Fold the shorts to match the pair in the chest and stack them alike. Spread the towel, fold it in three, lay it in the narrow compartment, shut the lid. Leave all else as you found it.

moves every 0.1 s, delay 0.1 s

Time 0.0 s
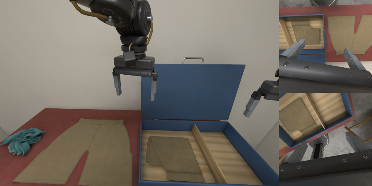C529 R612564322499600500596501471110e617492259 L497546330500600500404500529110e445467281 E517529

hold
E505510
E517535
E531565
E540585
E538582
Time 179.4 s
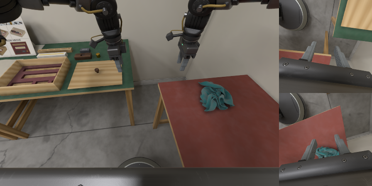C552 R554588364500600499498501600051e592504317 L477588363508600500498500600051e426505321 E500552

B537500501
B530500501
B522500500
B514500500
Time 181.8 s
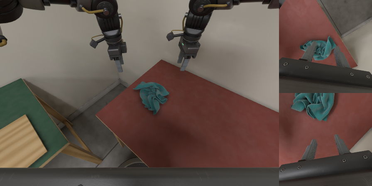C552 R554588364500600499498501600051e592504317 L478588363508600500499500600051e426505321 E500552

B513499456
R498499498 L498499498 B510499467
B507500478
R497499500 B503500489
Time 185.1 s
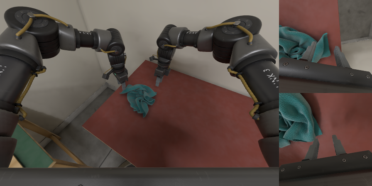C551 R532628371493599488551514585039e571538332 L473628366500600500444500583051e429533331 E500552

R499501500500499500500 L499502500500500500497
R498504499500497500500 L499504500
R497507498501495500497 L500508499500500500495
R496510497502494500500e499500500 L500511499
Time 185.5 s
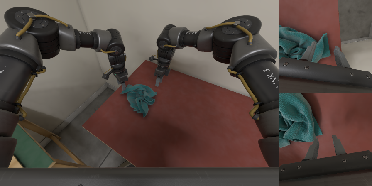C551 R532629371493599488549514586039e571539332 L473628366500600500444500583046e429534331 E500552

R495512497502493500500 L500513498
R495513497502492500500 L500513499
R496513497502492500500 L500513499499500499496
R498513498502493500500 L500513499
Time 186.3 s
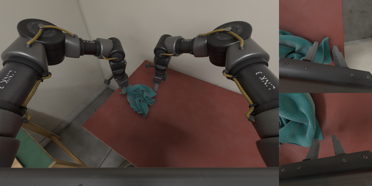C551 R530639370495599491536510593036e569543332 L473638365501600499444501583042e429541332 E500552

R498508496 L500509500
R496505492 L500507500
R495502490 L500505500
R495500489
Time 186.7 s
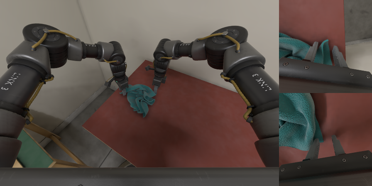C551 R529642368495599491536510593036e570545332 L473642365501600499444501583042e430544332 E500552

R497500492 L500501499
hold
hold
hold
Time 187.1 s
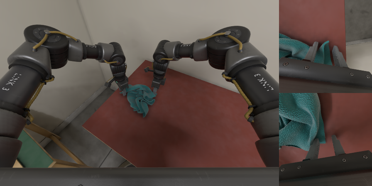C551 R528642365495599491536510593036e571545332 L473642365501600499444501583042e430544332 E500552

hold
R500501499 L500501500
R500502499 L500502500
R500503499 L500503500
L500503500
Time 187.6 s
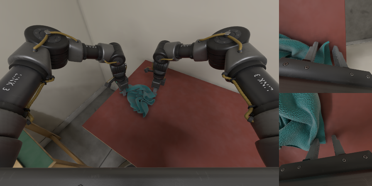C551 R528642365495599491536510593036e571545332 L473643365501600499444501583042e430544332 E500552

R500503500 L500503500
R500503500 L500503500
R500503499 L500503500
R500503499 L500503500
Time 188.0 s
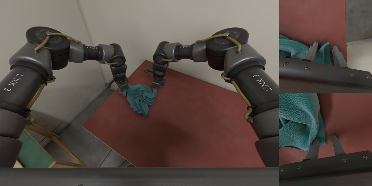C551 R528643365495599491536510593036e570546332 L473644365501600499444501583042e430545332 E500552

R500503499 L500503500
R500503500 L500503500
hold
hold
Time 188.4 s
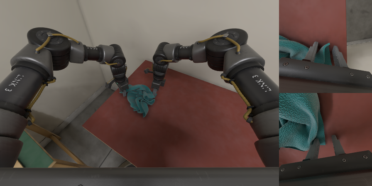C551 R527644365495599491536510593035e570547333 L473645365500600500444500583042e430546333 E500552

L500503500500500500500
hold
R499503500500500500492 L500502500500500500492
hold
hold
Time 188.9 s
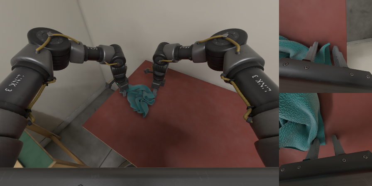C551 R527644365495600492536510593036e570547333 L473645365500600500444500583034e430546333 E500552

L500502500500500500494
R500502500500500500495
L500503500
R500502500500500500492 L500503500499500500492
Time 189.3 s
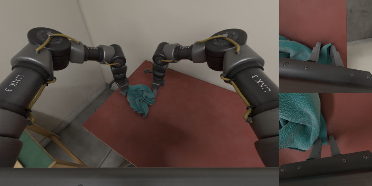C551 R527644365495599491536510593023e570547333 L473645365500600500444500583028e430546332 E500552

hold
R501503500500500500497 L500503500500500500493
hold
R501503501500500500495 L500503499500500500495
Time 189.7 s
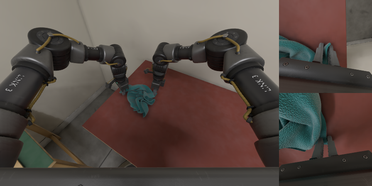C551 R527644365495599491536510593013e571547333 L473645366500600500444500583014e430546333 E500552

hold
R500503500500500500497 L500503500499500500497
hold
R499504501500500500497
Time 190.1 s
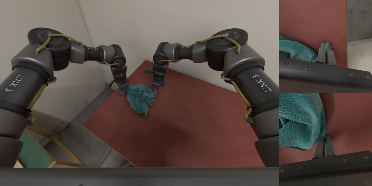C551 R528644365495599491536510593005e571546333 L473645365500600500444500583003e431546333 E500552

R499504501
L500503501500500500497
hold
hold
hold
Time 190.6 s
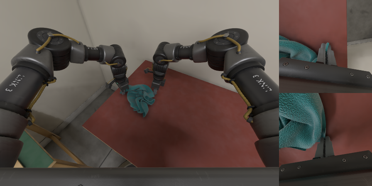C551 R527644365494599491536510593002e571546333 L473645365500600500444500583003e430546333 E500552

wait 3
R500499501 L500497501
R500493501 L499491501
R500485501 L500483501
R500478500 L500477500
R500474499500499500500 L500474499500502500500
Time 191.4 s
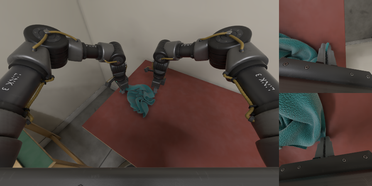C551 R527639365495599491536510593002e572543332 L473640365500600500444500583003e430542332 E500552

R500475498500497499500 L499474499500503500500
R500475500500496499500 L500475499500506500500
R501476499501495499500 L500476499500507500500
R502476499501494499500 L501475497500509500500
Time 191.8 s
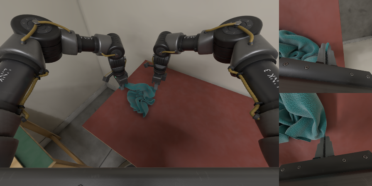C551 R527630365496600492532509594002e572536331 L473630365500600500450500586003e428536331 E500552

R503476497501494499500 L501475496500509500500
R503476497501494499500 L501474495500509500500e499478496
R502477497501494499500 L500475495500509500500
R502477497501493499500 L501475495500509500500
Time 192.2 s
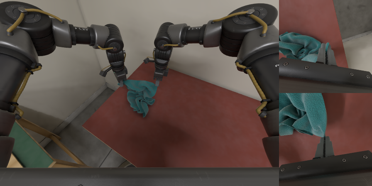C551 R528621364498600493525507597002e573530330 L473621363500600500460500591003e427528330 E500552

R502477496501494499500e501479495 L500476495500509500500
R503476496501494499500 L500476495499508500500
R503476496501494499500 L500476495499508500500
R503476497501494499500 L500475496500508500500
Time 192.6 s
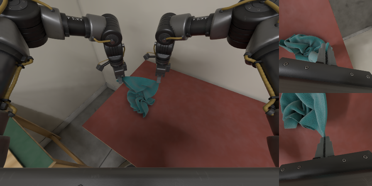C551 R529612363499600494517506598002e574522328 L473612362500600499470501595003e426522328 E500552

R502476497501495499500 L500475497500508500500
R501475497501496500500 L499475497500507500500
R501476496501497500500 L499476497500506500500
R502476496501497500500e502478491 L499475497500506500500
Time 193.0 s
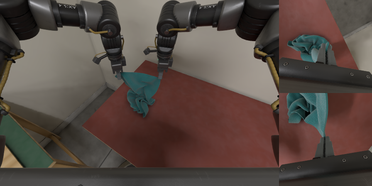C551 R530603361500600496512504599002e575516326 L473603360500600500478500598003e425515325 E500552

R502476497501497500500e500474489 L500475497500506500500
R502475496501496500500e500475489 L500475496500506500500
R502475496501496500500e502479490 L499475496500506500500e501480490
R502475496501497500500 L499475497500506500500e503476488
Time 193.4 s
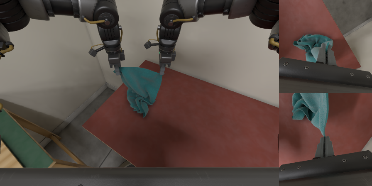C551 R531594360500600497507503600002e576507322 L473593359500600500486500599003e425509323 E500552

R502475496501497500500 L499475497500506500500e505474487
R502475496501497500500 L499475497500506500500e504477488
R502475496501497500500 L499475497500506500500e502481489
R501475496501497500500 L498476497500506500500e501484490
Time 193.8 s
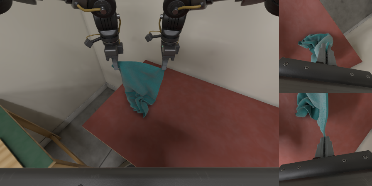C551 R531584359500600499504501600002e577501319 L472584358500600500493500600003e426500318 E500552

R501476496501497500500e501481488 L499476497500506500500
R501480496501497500500e499481488 L499480498500505500500
R502485497e499484489 L500485498500504500500
R501492498 L499492499
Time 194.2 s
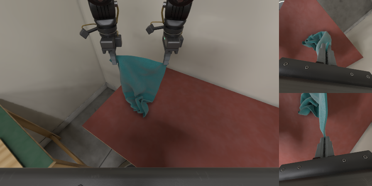C551 R532577357500600500501500600002e577494315 L472576357500600500499500600003e427495315 E500552

hold
hold
R500500500
hold
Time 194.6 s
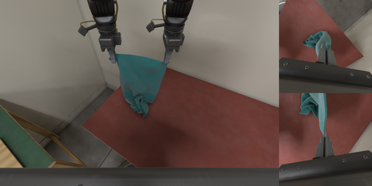C551 R532576357500600500501500600002e576493314 L472575357500600500500500600003e427494314 E500552

R500499499
hold
hold
hold
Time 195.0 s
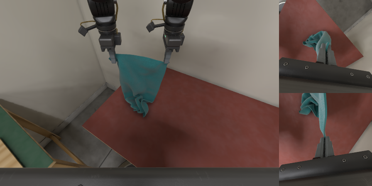C551 R532576357500600500501500600002e576493314 L472575357500600500500500600003e427494315 E500552

hold
hold
hold
hold
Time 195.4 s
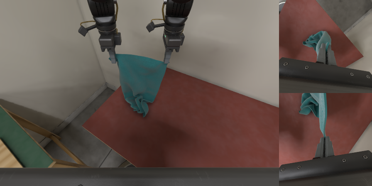C551 R532576357500600500501500600002e576493314 L472575357500600500500500600003e427494315 E500552

R500494500501499500500 L500494500501501501500
R500486501502499501500 L500488501502501501500
R500477501504499502500 L500481501503500502500
R500472501505500502500 L500478501504500502500e507482487
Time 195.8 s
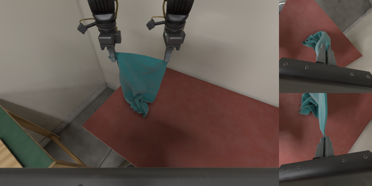C551 R532572357499600502500498600002e577491312 L472572358499600502500498600003e428492313 E500552

R500471501505500502500 L499475501505500503500e510478483
R501470502505500502500 L499474502505500503500e510478483
R501471503504499502500 L498474502505500503500e509483485
R500470503504499502500 L499474504505500503500e509485487
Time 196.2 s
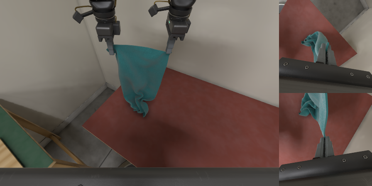C551 R532561358497600508500492600002e579486307 L471563359495600508500492600003e431485307 E500552

R500471503504500501500 L499475504505500503500e510486487
R500470503505500502500 L498474504505500503500
R501470503505500502500 L498474503505500503500
R501470503505500502500 L499473503505500503500
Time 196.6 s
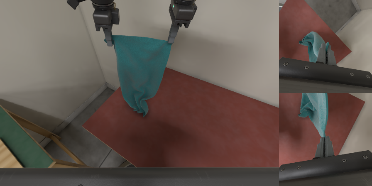C551 R532550359494599514500486599002e579481303 L471553360492599514500486599003e435480302 E500552

R501470504506500501500 L500473504505500503500
R500471505506499501500 L499472505506500502500
R500471506506499501500 L498473506507500502500e510487483
R500471506506500501500 L498472506507499502500e512485480
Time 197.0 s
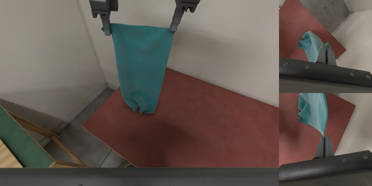C551 R533539361492598521499479598002e578477298 L470543362489597521501479598003e438476297 E500552

R500470506507500501500 L499472506507499502500e514486481
R501470507507500501500 L500471507507499501500e512489485
R501470508507500501500 L501471508507500501500
R500471509507500501500 L500472509507500502500
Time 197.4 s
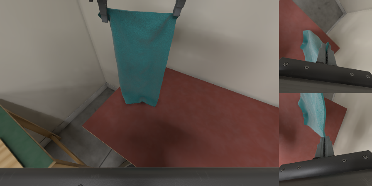C551 R533528364491595529500471596002e576473294 L470532364487595528500471596003e443471291 E500552

R499471510507500500500 L499472510507500502500
R499471510507500500500e489491489 L499471510507499502500
R500471510507500501500e489491489 L500470510507499502500
R500471509507499501500 L500471510507499502500
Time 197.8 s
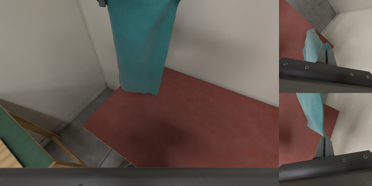C551 R533517368491593537500463593002e572470290 L470522368484592536500464593003e449470288 E500552

R500476509506499501500 L500475509506500501500
R500482507505500500500 L501482507505500501500
R499490504 L500490504
L500496502
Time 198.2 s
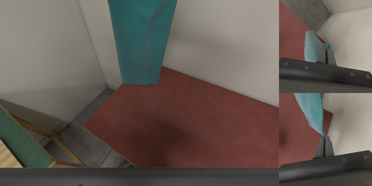C551 R533510370490590542500457591002e569469288 L470514371483589542501458591003e453469286 E500552

R500499500
hold
hold
hold
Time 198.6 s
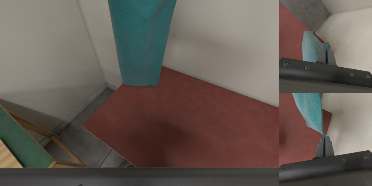C551 R533509370490590542500457590002e569469288 L470514371482589542501458591003e454469286 E500552

hold
hold
hold
hold
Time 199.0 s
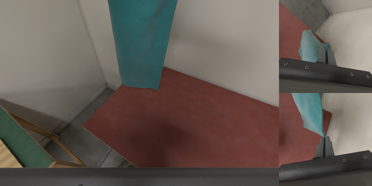C551 R533509370490590542500457590002e569469288 L470514371483589542500458591003e454469286 E500552

hold
hold
hold
hold
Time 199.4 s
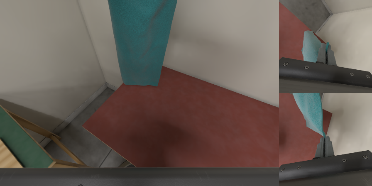C551 R533509370490590542500457590002e569469288 L470514371483589542500458591003e454469286 E500552

hold
B500500497
B500500487
B500500472
